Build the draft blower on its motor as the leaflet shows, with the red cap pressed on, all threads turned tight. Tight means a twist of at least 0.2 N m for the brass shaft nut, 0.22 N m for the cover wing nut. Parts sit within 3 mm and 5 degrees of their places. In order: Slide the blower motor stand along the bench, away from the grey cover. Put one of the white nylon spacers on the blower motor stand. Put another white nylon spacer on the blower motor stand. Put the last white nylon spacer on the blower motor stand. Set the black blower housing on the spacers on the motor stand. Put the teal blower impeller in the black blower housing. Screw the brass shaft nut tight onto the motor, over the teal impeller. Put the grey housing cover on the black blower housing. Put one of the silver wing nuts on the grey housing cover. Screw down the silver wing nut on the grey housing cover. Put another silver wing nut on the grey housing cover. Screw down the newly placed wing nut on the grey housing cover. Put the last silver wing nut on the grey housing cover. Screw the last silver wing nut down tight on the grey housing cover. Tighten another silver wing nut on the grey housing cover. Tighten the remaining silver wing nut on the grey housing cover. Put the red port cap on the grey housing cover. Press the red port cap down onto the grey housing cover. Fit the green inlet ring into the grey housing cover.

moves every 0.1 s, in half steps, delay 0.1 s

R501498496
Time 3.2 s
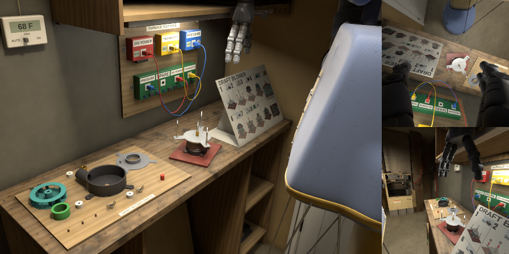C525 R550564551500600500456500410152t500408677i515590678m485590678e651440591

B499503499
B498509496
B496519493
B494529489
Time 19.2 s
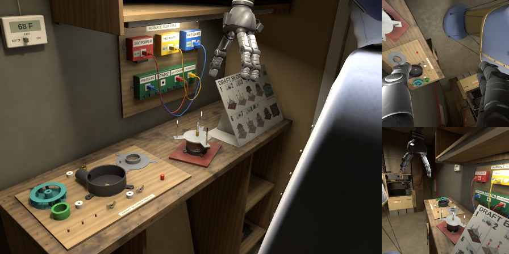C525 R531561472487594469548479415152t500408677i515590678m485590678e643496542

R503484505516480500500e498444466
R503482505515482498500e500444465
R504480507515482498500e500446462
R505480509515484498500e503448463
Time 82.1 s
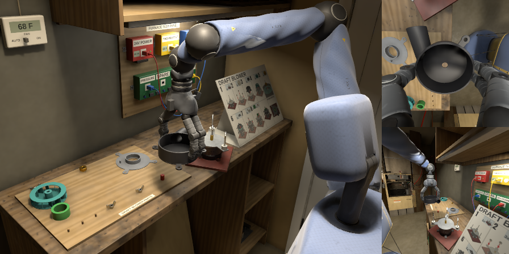C525 R498619475499600499568500426119t500427677i515569679m485569678e607527505

R552470564501558498500e560506509
R547474568502556501500e554514514
R545476571502554501500e556502498
R541480574500550500500e552492483
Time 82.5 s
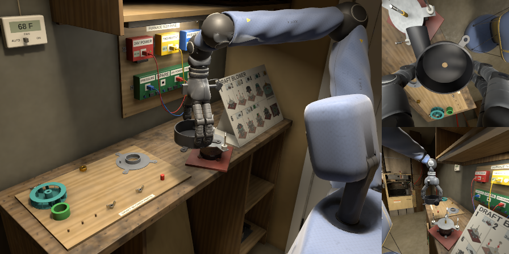C525 R509613489498600499530500405119t500427677i515569679m485569678e622528506

R536482573500548500500e543498491
R534488573503546500500e531510508
R531494574503542500500e526516516
R526498570502536501500e522518518
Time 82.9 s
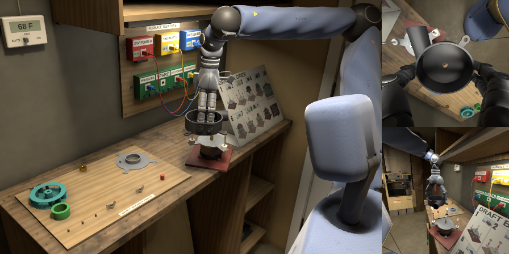C525 R518610505497600500493499400119t500427677i515569679m485569678e632528505

R523502568500532500500e516518519
R517506566500530500500e510518520
R513512561503526500500e508518520
R509514553503520500500e505518521
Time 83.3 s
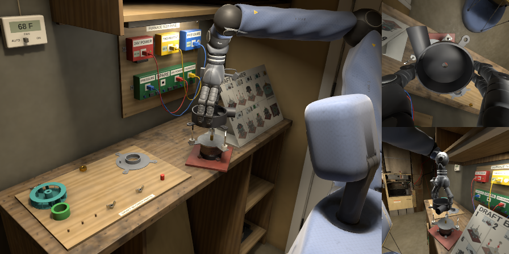C525 R523611521496600499468498405119t500427677i515569679m485569678e636532509

R507518545502516501500e503518520
R503514530500510500500
hold
hold
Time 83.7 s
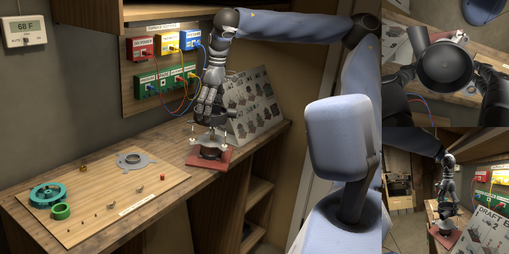C525 R524615531496600500457498410119t500427677i515569679m485569678e637535512

R501494496503500500500
hold
R505498493
R511502488
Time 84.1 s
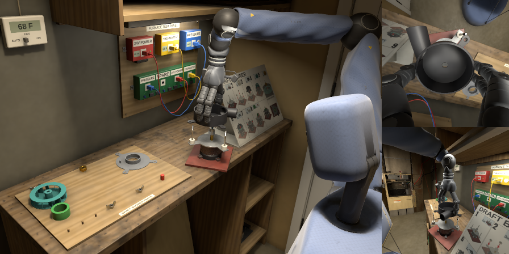C525 R524615532496600501456499410119t500427677i515569679m485569678e637535512

R515504486499500502500
R513506489
R507512493
R501516496
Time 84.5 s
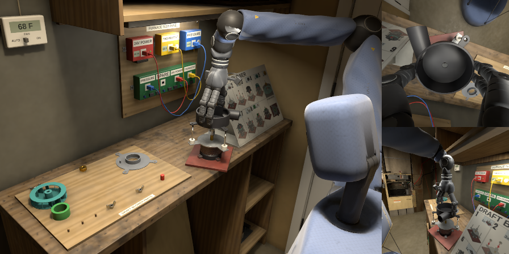C525 R527616530495600500456498410119t500427677i515569679m485569678e640537513

R500524497
R500536497
R502542497e508524520
R502540497e508522520
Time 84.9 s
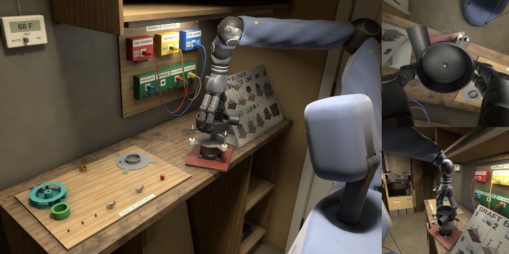C525 R527623530496600500456498410119t500427677i515569679m485569678e640540517

R501534496e506520519
R500524497e504516515
R500514497
hold
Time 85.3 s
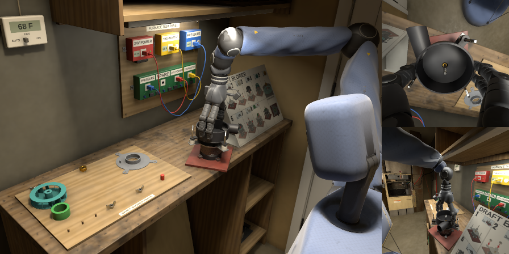C525 R527631530496600500456498410119t500427677i515569679m485569678e641543520

hold
Rt500524501i500482501m500481501
Rt500508501i500494501m500493501
Rt500499500i500501500m500501500
Rt500498500i500502500m500502500
Rt500497500i500503500m500503500
Rt500497500i500504500m500504500
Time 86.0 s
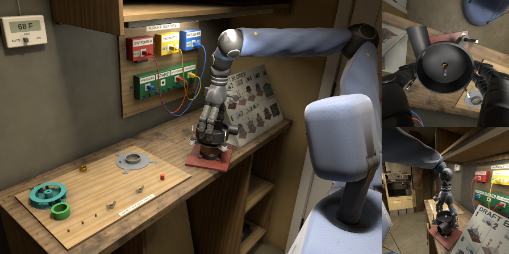C525 R527632530495600500456498410124t500424677i515571679m485571678e641544520

Rt500494500i500508500m500507500
Rt500496500i500506500
Rt500498500
Rt500501500
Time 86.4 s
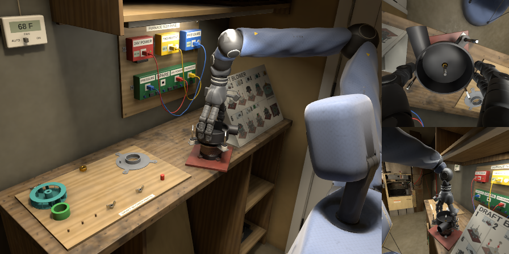C525 R527632530495600500456498410136t500419677i515578679m485578678e641544520

R500496497i500500499
R500484497
R500468497
R501454496i500501500
R501450496
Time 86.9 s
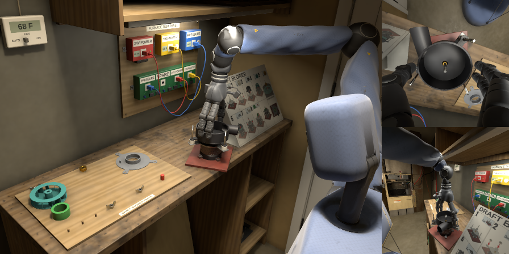C525 R527628530495600500456498410135t500420677i515578678m485578678e641543519

R500454497e498482482
R500464497e497484483
R500478497
hold
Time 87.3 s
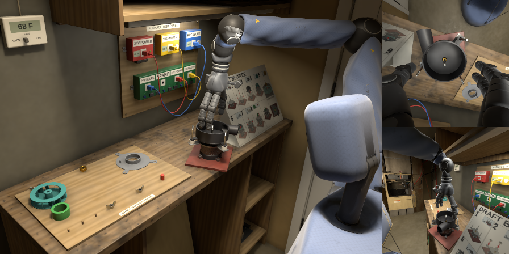C525 R527619530495600500456498410136t500420677i515579678m485578678e641539515

hold
hold
R485494480t500504500i500496500m500497500
R467490460t500512500i500488500m500489500
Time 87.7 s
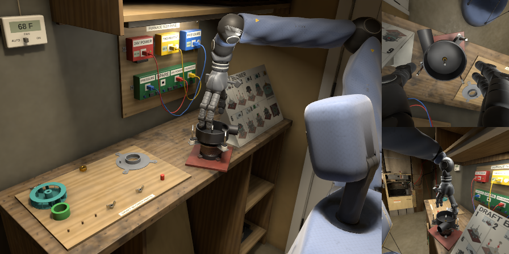C525 R527619529495600500456498410136t500420677i515579678m485578678e640538514

R450486439e460482491
R439486427t500509500i500488500m500489500e449478486
R434488421t500505500i500488500m500489500e442480488
R434490421500500500500t500504500i500488500m500489500e439484489
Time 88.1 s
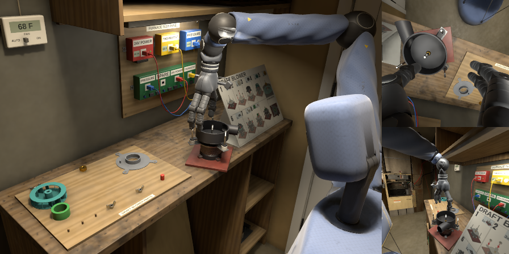C525 R516617516496600501456499410111t500432677i515565678m485566678e632534512

R434494421t500505500i500488500m500489500e439486489
R435500419t500507500i500488500m500489500e438488490
R437504420t500509500i500488500m500489500e436492493
R437508420t500509500i500488500m500488500e433496494
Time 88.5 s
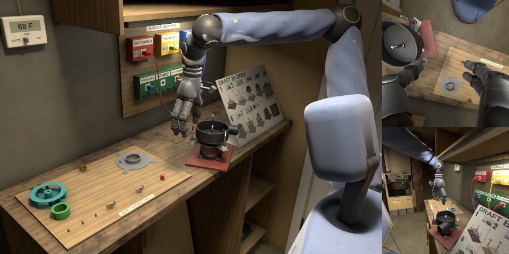C525 R501617500497600501456500410090t500438677i515550678m485552678e617529508

R435514422497500500500t500509500i500488500m500488500e430500494
R434520423t500509500i500488500m500488500e426502494
R433524425t500511500i500488500m500488500e424504492
R433528425500500500500t500512500i500488500m500487500
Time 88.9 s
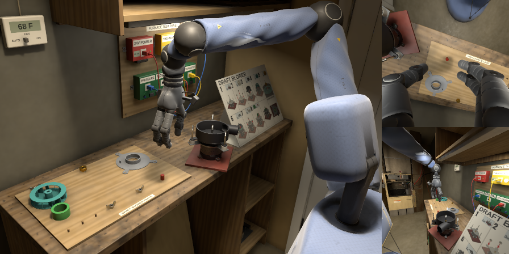C525 R487621483497600501456500410065t500450677i515536678m485538679e602527504

R432532429t500512500i500488500m500487500
R429536434t500512500i500490500m500488500e417514492
R426536442t500512500i500494500m500494500e416514487
R424536445t500513500i500496500m500495500e414518483
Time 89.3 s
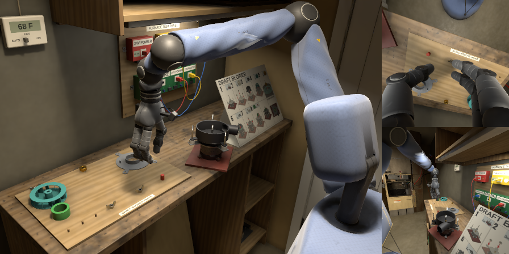C525 R472628469498600501456500410037t500464677i515523678m485524679e583528501

R420536450497500500500t500509500i500499500m500498500e411522480
R415534457t500506498i500493498m500493498
R412530464500500500500t500503500i500499500m500499500
R412528469t500506498i500495498m500496498
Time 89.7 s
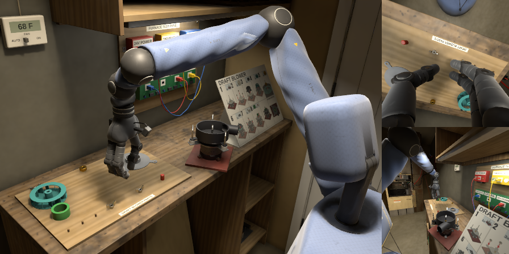C525 R454636459499600500456500410021t500475676i515519678m485519678e563532495

R408524474t500513496i500492497m500492497e416524462
R408520481t500501500i500501500m500501500e420524457
R406514487t500497502i500505502m500504502e421526453
R404510490m500506502e420528447
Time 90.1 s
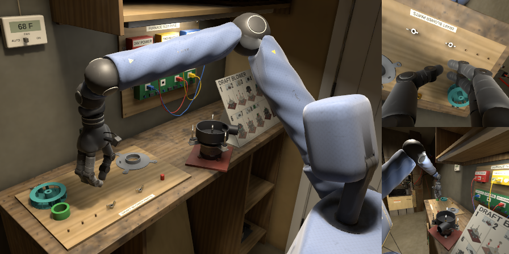C525 R434642454500600500456500410010t500482675i515515676m485516677e544536485

R400506495
R401502498502500501500
R400498502m500501500
R402496503
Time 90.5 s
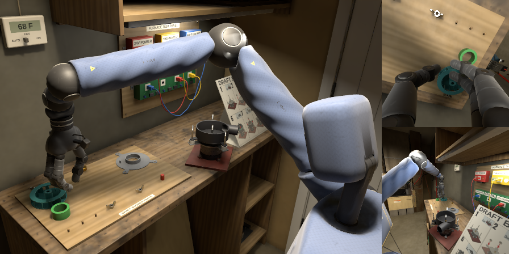C525 R413643453500600500456500410019t500478677i515520678m485520678e527542472

R421494507
R444492506502500501500
R472492505
hold
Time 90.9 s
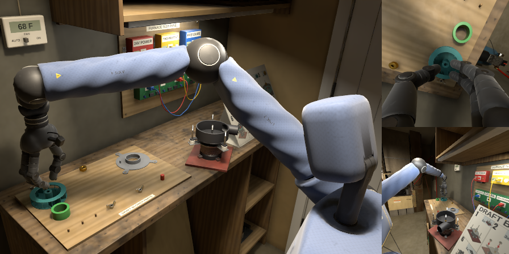C525 R397643454501600500456500410020t500478677i515520678m485521678e513550457

hold
hold
R501498498
hold
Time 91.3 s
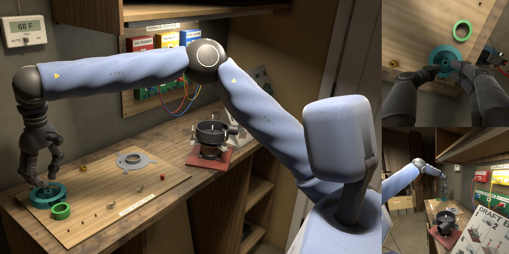C525 R397643455500600500456500410020t500478677i515520678m485521678e512550457

R501506498
R503520500
R504534501
R504538501e495514521
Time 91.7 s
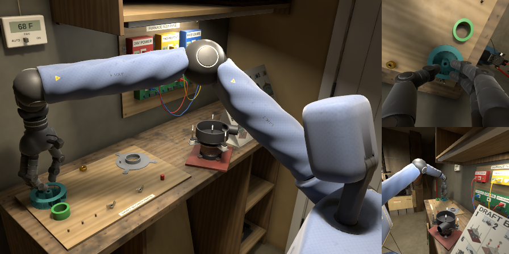C525 R397646455500600500456501410020t500478677i515520678m485521678e512551458

R504534498
R502528497
R501518498
R501506498
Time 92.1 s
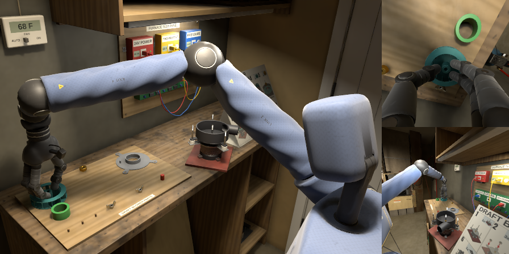C525 R397653455500600501456501410020t500478677i515520678m485521678e511553462

hold
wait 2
Rt500505500i500495500m500495500
hold
Rt500505500i500495500
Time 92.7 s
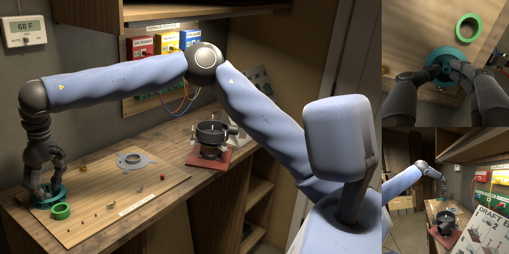C525 R397654455500600500456500410018t500479677i515519678m485520678e511554463

Rt500501500i500495500m500495500
Rt500503499i500498499m500498499
Rt500507497i500495498m500495498
R501498498t500512495i500493497m500493497
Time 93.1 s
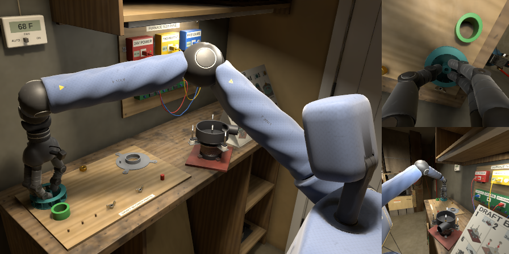C525 R397654455500600500456500410011t500482677i515515679m485516678e511554463

Rt500512495i500493497m500492497
R501490498i500492497m500491497
R501474498
R515470503
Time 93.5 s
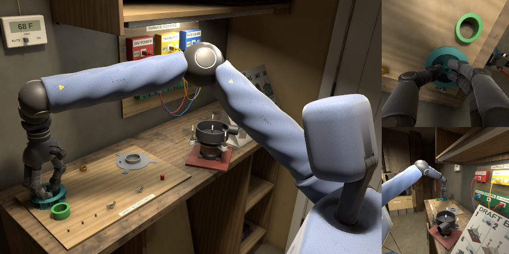C525 R397653455500600500456500410008t500484676i515514678m485516678e511554463

R536482511500496500500
R564492524500492500500
R592496534500488500500e571466576
R611492537498484499500e590462584
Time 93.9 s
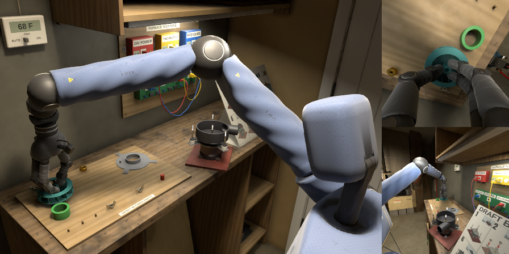C525 R405650458500600501459501409008t500484676i515514678m485515678e518549468

R621488540498482499500e598462580
R620484539498480499500e600462569
R618478538500478497500
R616472534500476497500
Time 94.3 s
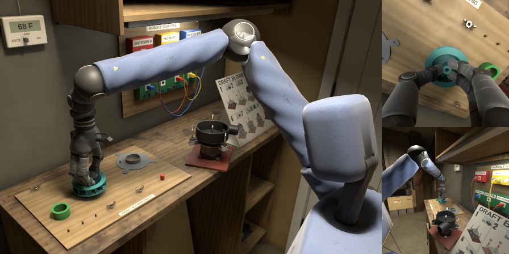C525 R430648467499600500471500404008t500484676i515514678m485515678e540539486

R615466536501474498500
R615460535501474498500e608464531
R613456534500474497500e610464522
R610452535500472497500e609468516
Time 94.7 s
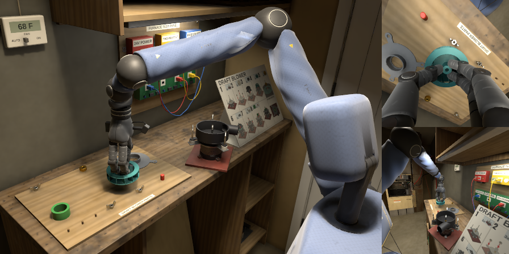C525 R455642475499600501489501401008t500484676i515514678m485515678e565531496

R608450538500472497500e606482524
R606446537500472497500e604496533
R605444538500472497500
R603442542500472497500
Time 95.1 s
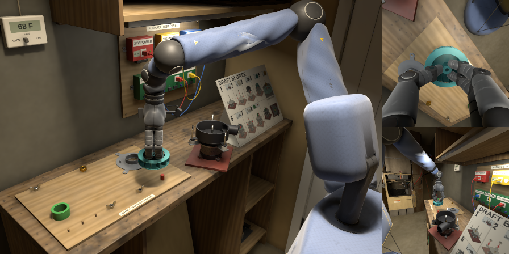C525 R479632483499600500510500401008t500484676i515514678m485515678e590527502

R602440543502472497500
R596440544502474497500e596482483
R589444547500478497500e590484478
R580452550500480497500
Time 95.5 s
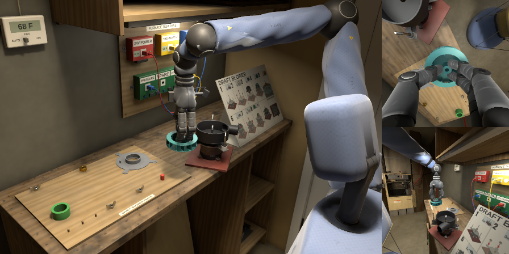C525 R501620493499600500531500405008t500484676i515514678m485515678e614524502

R568460549502482497500
R557468548502486497500
R547476548501488498500e538496488
R539484548501490498500
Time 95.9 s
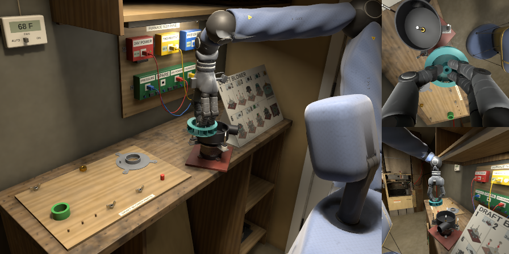C525 R516612504499600500543500410008t500484676i515514678m485515678e629523499

R534490549501490498500
R527498549501492498500
R523506551501492498500
R517514552503492500500e506508509
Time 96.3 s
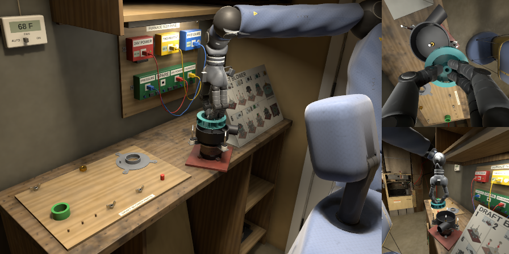C525 R524611515499600499550500413008t500484676i515514678m485515678e635524499

R512522553503492500500
R508524547503494500500
R504526542501496498500
R502518528500496500500
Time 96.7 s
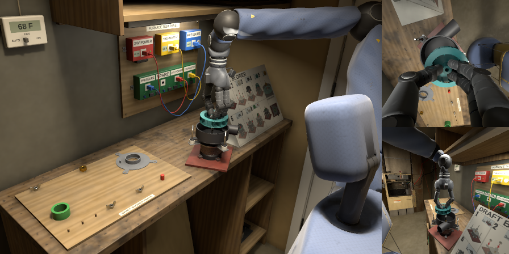C525 R527615526500600500555500416008t500484676i515514678m485515678e636526502

R499506512
hold
R501496496503500500500
hold
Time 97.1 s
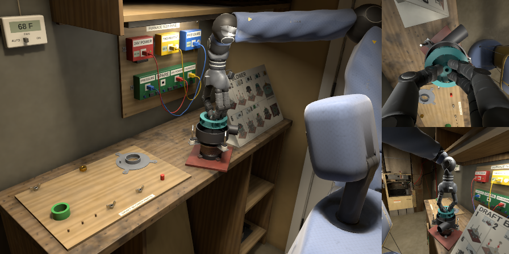C525 R527618531500600499556500417008t500484676i515514678m485515678e636528504

hold
R498502499498500499500
R497506498495500497500t500510496m500490496
R497510498
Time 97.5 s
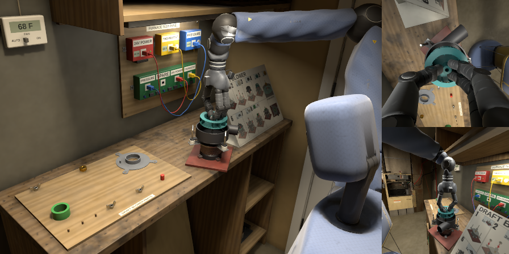C525 R527618531500600500556500417008t500484676i515514678m485515678e635528504

R498512499498500499500
R501512498498500499500
R501510498
R500504497
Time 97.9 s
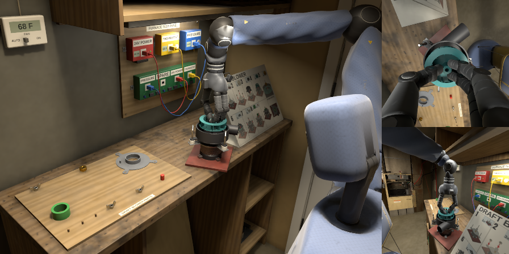C525 R526622531502600497556497417008t500484676i515514678m485515678e633529505

hold
hold
R500498497
R500500497
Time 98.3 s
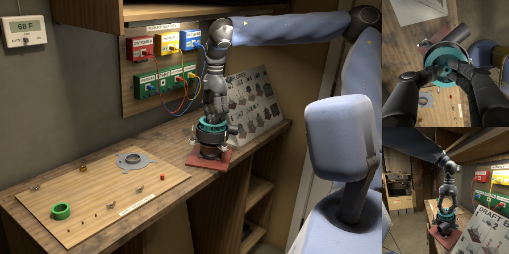C525 R526622531502600497556496417008t500484676i515514678m485515678e633529506

R500510497
R500522497
R500528497e501524530
R500526497e503534541
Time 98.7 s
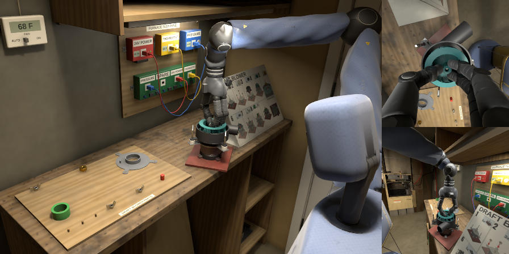C525 R526626531502600497556496417008t500484676i515514678m485515678e633530508

R500522497e503532534
R502518497
R501506496
hold
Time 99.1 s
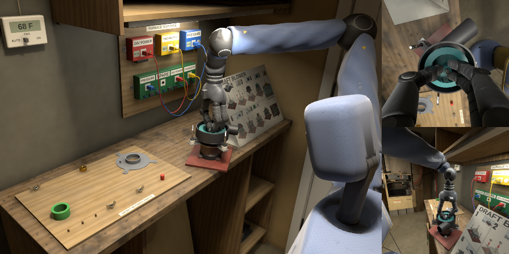C525 R526631531502600497556496417008t500484676i515514678m485515678e634536513

R500498497
hold
Rt500507497i500494497m500493497
Rt500502499i500498499m500498499
R501492498t500499500i500501500m500501500
R501472498t500498500i500502500m500502500
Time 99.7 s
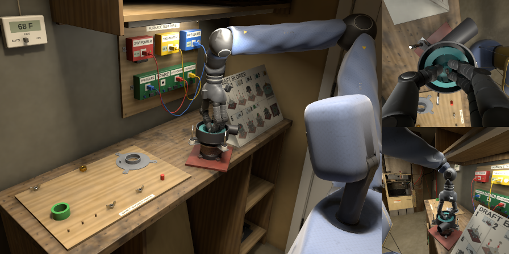C525 R526631531502600497556496417009t500484676i515515678m485515678e634536513

R501454496502500501500t500497500i500503500m500503500
R499446494503500502500t500496500i500504500m500504500
R499448494t500495500i500506500m500505500
R495458489502500501500
